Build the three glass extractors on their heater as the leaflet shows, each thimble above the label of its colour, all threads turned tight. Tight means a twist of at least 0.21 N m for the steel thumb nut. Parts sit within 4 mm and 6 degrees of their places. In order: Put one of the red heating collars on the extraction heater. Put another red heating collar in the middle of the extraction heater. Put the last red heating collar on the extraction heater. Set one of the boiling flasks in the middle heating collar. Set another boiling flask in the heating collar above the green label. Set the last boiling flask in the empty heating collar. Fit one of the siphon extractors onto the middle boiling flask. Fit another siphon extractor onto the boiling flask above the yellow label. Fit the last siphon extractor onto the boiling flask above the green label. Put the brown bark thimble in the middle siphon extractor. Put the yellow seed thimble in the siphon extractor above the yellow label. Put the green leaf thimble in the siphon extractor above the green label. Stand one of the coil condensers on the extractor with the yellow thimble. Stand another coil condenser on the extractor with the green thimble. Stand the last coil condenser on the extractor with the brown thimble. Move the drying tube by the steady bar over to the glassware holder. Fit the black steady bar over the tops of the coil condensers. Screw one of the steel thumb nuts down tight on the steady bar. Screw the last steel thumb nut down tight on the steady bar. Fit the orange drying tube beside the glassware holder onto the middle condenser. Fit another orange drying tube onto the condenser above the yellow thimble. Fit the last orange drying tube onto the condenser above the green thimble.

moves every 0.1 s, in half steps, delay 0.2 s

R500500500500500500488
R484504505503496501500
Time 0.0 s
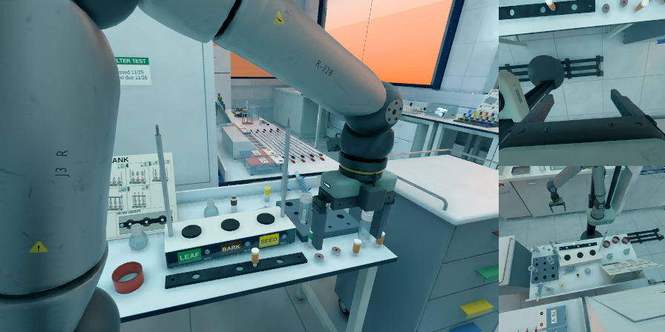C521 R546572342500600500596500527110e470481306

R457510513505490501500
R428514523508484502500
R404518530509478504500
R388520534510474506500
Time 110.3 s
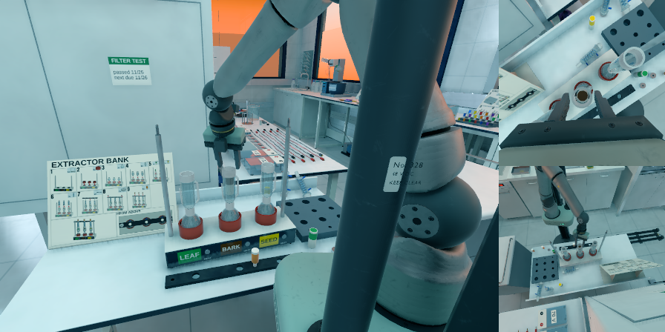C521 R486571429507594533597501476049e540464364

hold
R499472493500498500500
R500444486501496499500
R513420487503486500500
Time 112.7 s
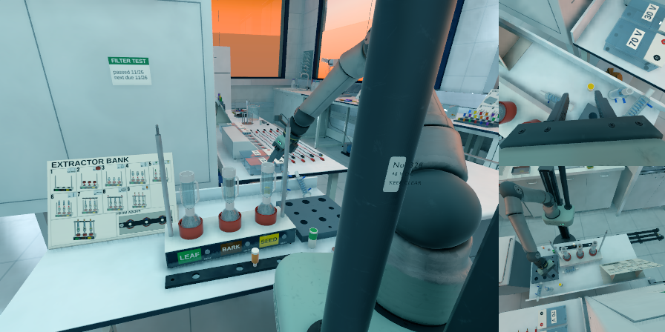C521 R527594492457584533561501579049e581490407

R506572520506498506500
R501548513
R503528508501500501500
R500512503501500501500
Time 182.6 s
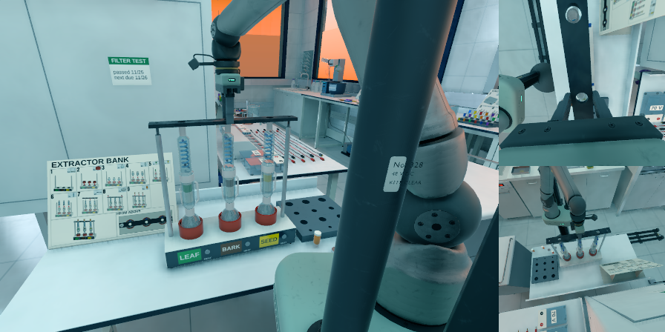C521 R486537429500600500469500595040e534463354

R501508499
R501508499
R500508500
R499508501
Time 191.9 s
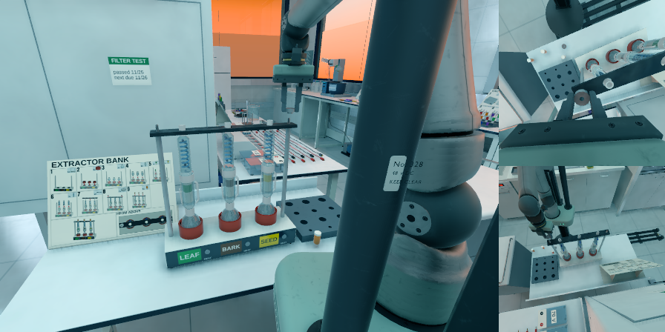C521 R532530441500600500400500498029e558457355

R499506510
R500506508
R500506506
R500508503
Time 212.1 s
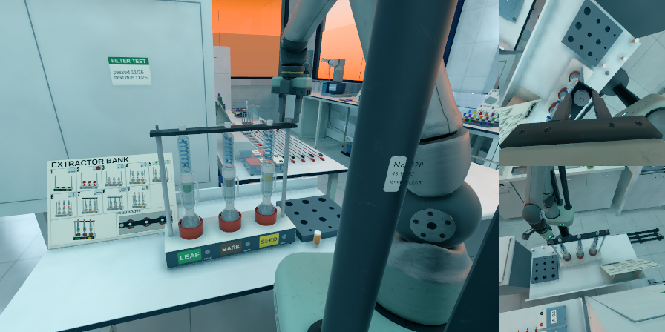C521 R532539444500600500593500464038e545460356

R500500500500388500500
R500500500500388500500e510498501
R500500500500388500500
R499500501500386500500
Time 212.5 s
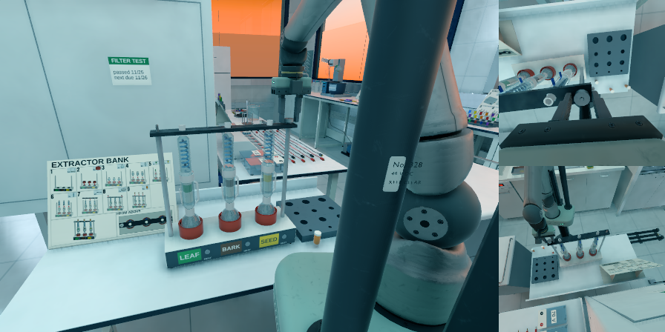C521 R532538443500600500588500547038e549459357

R503500500500386500500
R500500500500388500500
R500500500500388500500
R500500500500388500500
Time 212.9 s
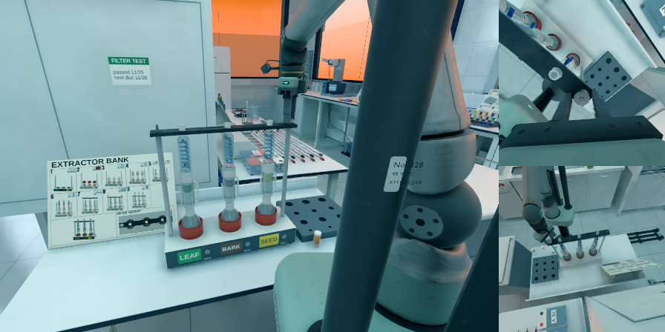C521 R532539443500600500521500598038e552458358

R500500500500388500500e503498500
R500500500500388500500
R499500499500388500500
R501500501500388500500
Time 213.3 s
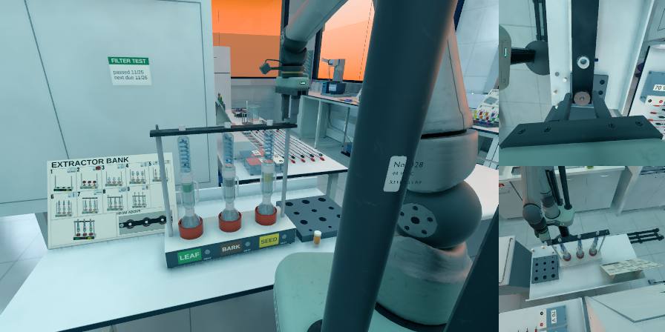C521 R532539444500600500449500586038e553458358

R500500500500394500500
R500500500500434500500
hold
hold
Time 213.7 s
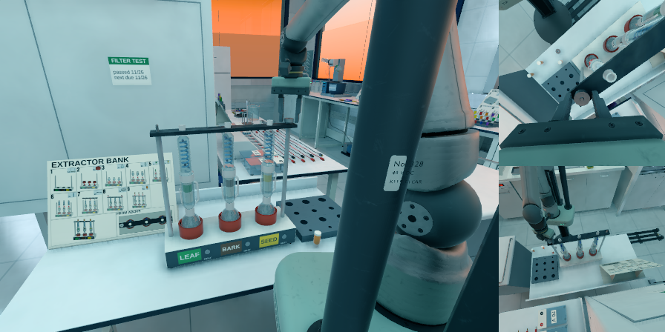C521 R532539444500600500402500519038e555458359

R500500500500500500500
hold
R500500500500508500462
R500500500500548500500
R500500500500592500500
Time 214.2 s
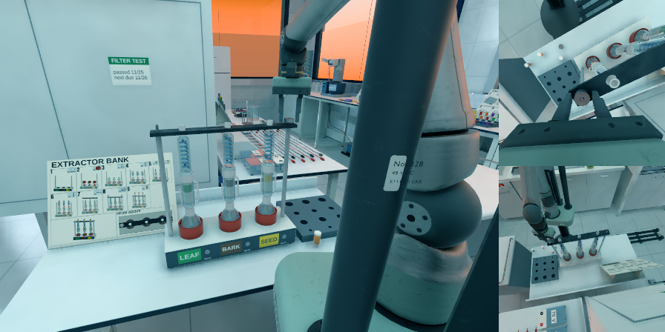C521 R532539444500600500400500510038e555458359

R500500500500610500500
R500500500500612500500e486502494
R500500500500612500500
R500500500500614500500
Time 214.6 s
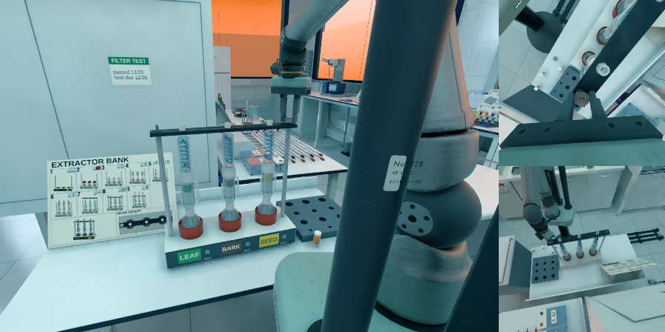C521 R532539444500600500428500570027e553458358

R501500499500614500500
R501500499500612500500
R501500499500612500500
R501500499500612500500e484502496
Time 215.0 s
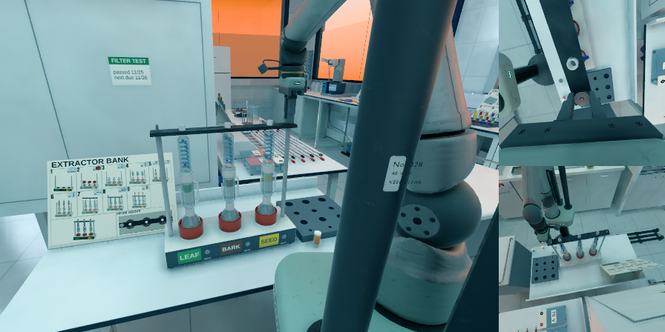C521 R532539444500600500507500600027e552458358

R501500499500612500500
R501500499500614500500
R501500499500614500500
R501500499500612500500
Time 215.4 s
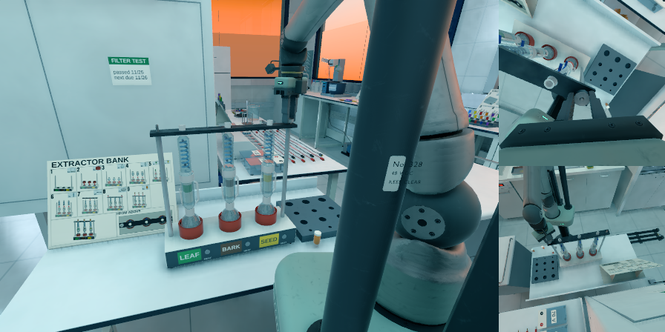C521 R532539444500600500573500568027e549459357

R501500499500612500500e479504496
R501500499500614500500
R500500497500614500500
R500498497500612500500
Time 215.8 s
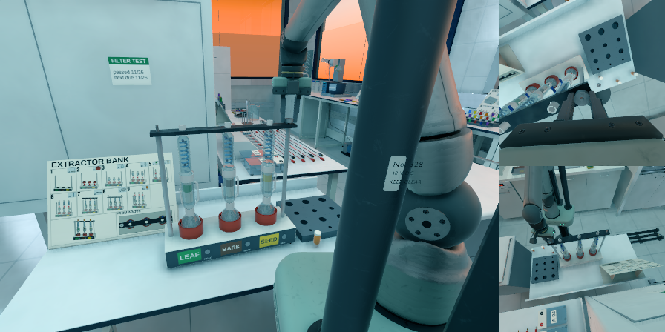C521 R532539444500600500599500488027e546459356

R500498497500612500500e473508496
R500498500500612500500
R499498499500614500500
R500498500500614500500
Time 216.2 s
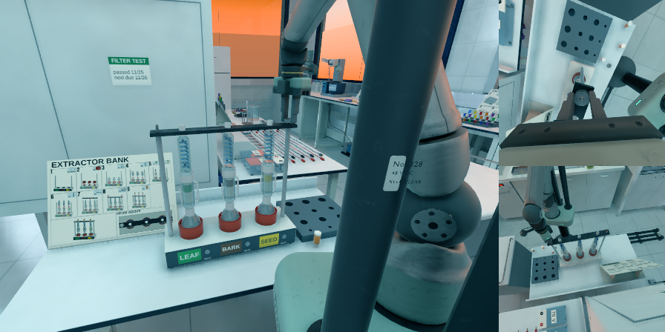C521 R532539444500600500555500417027e541461355

R500498500500612500500e458516497
R500498500500612500500
R500498500500612500500
R500498500500614500500
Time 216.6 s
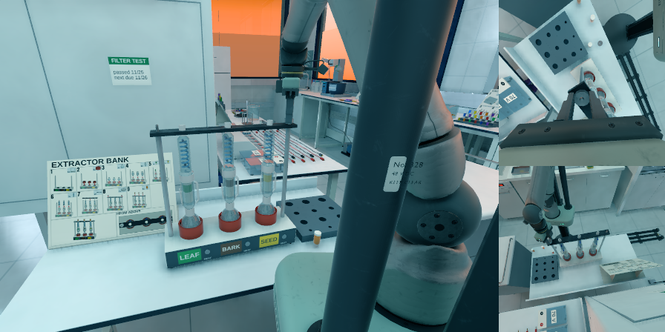C521 R532539444500600500472500404027e533463354

R500498500500612500500
R500498500500604500500e446534503
R500498500500564500500
R500498500499522499500
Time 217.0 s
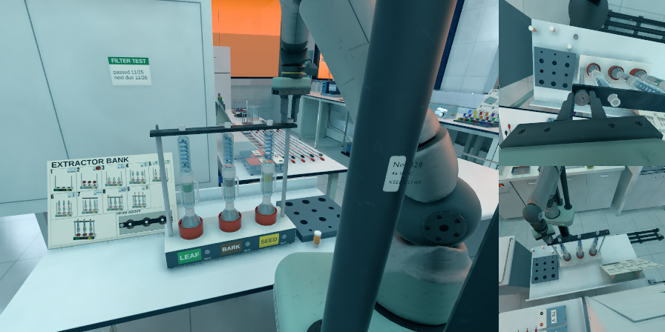C521 R532539443500600500409500459027e523468354

hold
R500498500500500500500
R500498500500492500511
R500498500500450500500
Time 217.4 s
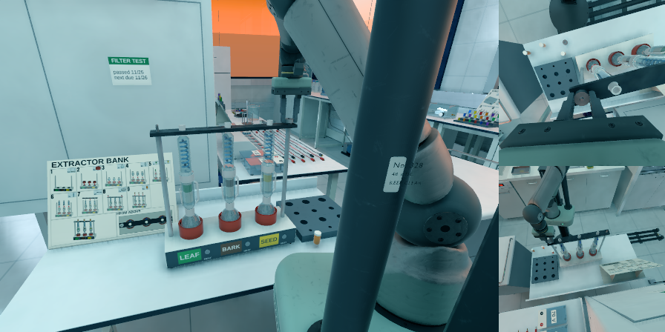C521 R532539443500600500401500487027e518472355

R500498500500408500500
R501500499500390500500
R500500500500386500500
R500500500500386500500
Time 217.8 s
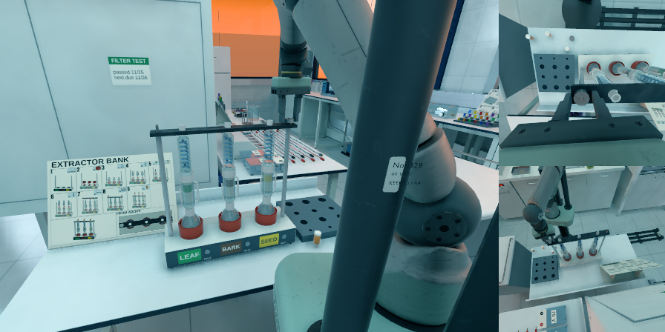C521 R532539443500600500412500452038e524468354

R500500500500386500500
R500500500500386500500e535484504
R500500500499386501500
R500500500499386501500
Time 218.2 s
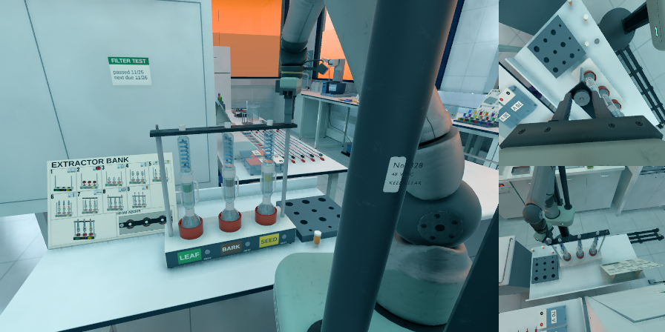C521 R532539444500600500491500400038e537462355

R501498501500386500500
R500500500500386500500
R499500499500386500500e518496501
R500500500500386500500
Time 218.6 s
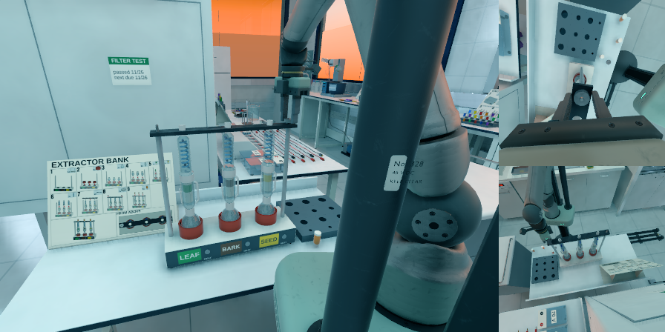C521 R532539444500600500571500430038e544460356

R500500500500386500500
R500500500500386500500
R500500500500386500500
R500500500499386501500
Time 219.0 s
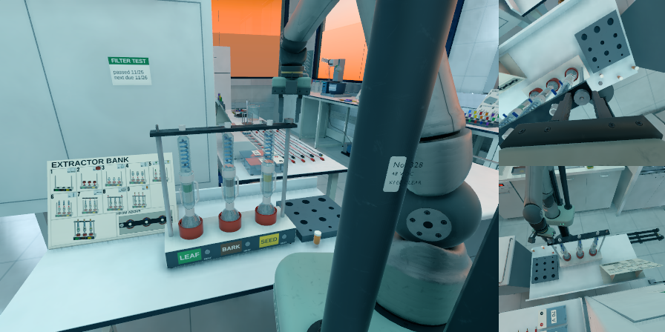C521 R532539444500600500600500510038e548459357

R500500500500386500500e508498503
R500500500500386500500
R499500499500386500500
R501500501500386500500
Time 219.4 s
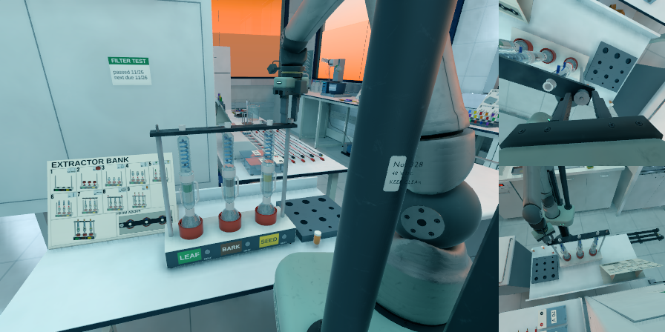C521 R532539444500600500565500576038e550459357

R501500499500394500500
R500500500500436500500
R500500500500478500500
hold
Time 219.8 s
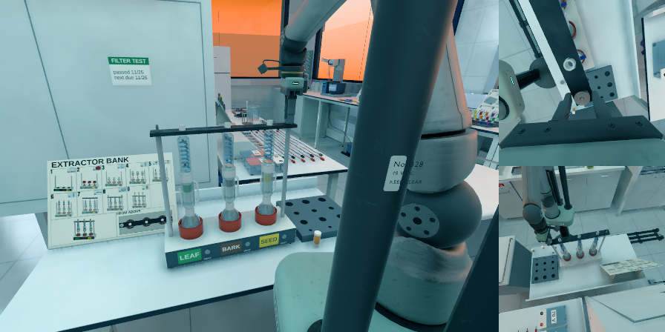C521 R532539443500600500485500599038e553458358

hold
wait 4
R500502500
hold
hold
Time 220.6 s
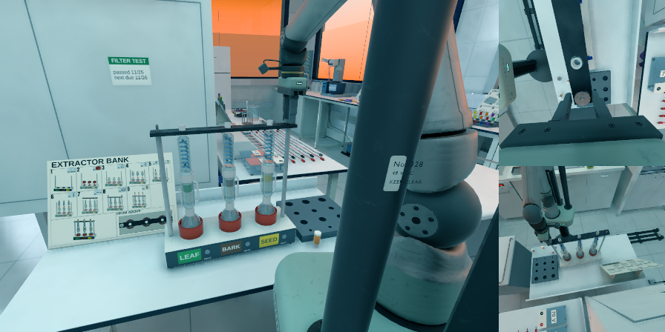C521 R532539443500600500476500597038e553458358

hold
R500500500500500500462
hold
hold
hold
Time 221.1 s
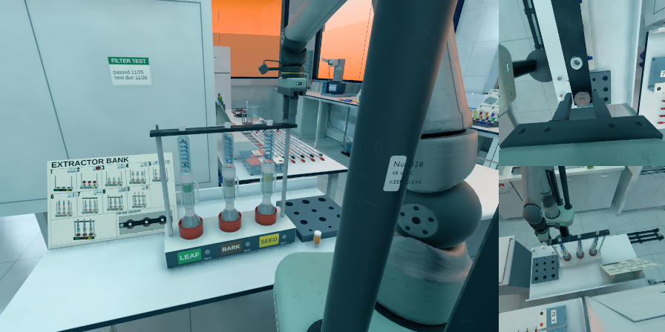C521 R532539444500600500476500597028e553458358

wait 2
R501500499500546500500
R501500499500592500500e487502496
R501500499500608500500
R501500499500604500500
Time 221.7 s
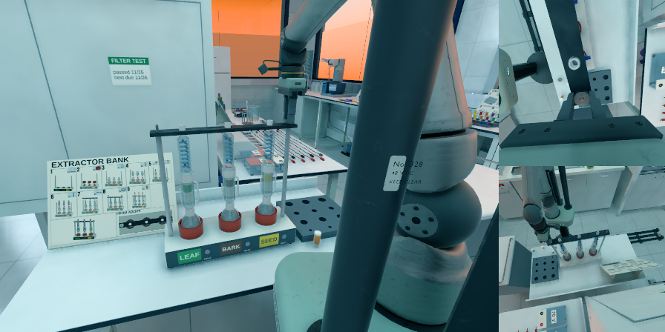C521 R532539444500600500500500600027e552458358

R501498499500580500500
R501498499500552500500
R501498499500540500500
R501498499500538500500
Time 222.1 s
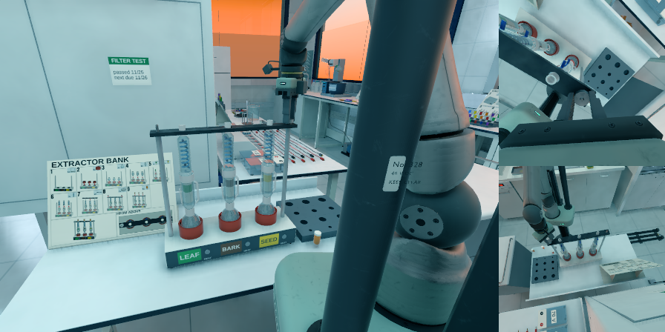C521 R532539444500600500562500579027e550459357

R501498499500536500500
R501498499500542500500
R501498499500568500500e486502497
R501498499500594500500
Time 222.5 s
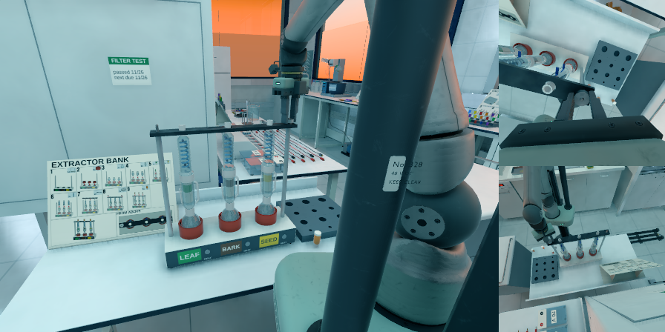C521 R532539444500600500579500561027e550459357

R501498499500608500500
R501498499500610500500
R501498499500610500500
R501498499500606500500e476506496
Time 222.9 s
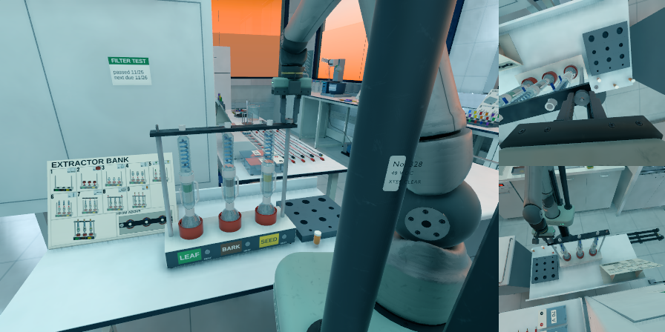C521 R532539444500600500600500501027e547459357

R500500500500472500500
hold
hold
hold
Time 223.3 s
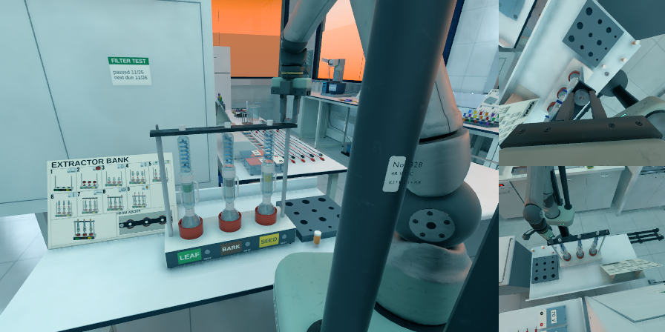C521 R532539443500600500592500460028e544460356

hold
R501500501500542500500
R501500501500578500500
R501500501500558500500
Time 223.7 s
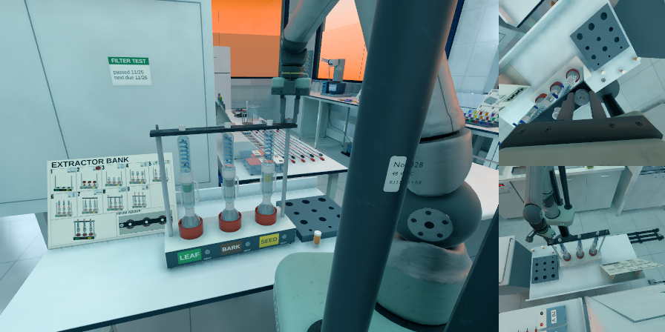C521 R532539443500600500596500472027e545460356

R500500500500524500500
hold
hold
R500500500500502500524
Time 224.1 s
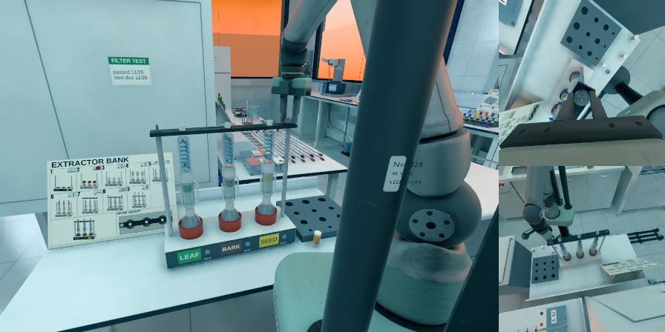C521 R532539444500600500579500439029e544460356

hold
hold
hold
hold
